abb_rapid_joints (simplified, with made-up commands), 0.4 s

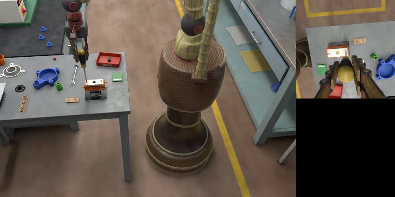R joints -28 7 32 77 0 64 108, 554 287 1122, 1 1 -100, 98 18 1, 31. Torso joints 239. Base. Camera 140 1290 1974, 6 -67 -74, -99 -11 2
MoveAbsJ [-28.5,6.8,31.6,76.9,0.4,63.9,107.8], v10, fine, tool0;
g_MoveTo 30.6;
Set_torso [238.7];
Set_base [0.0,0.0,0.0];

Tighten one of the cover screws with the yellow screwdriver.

MoveAbsJ [-28.4,7.0,31.5,77.2,0.4,62.6,145.3], v10, fine, tool0;
g_MoveTo 0.0;
Set_base [0.0,0.1,0.0];
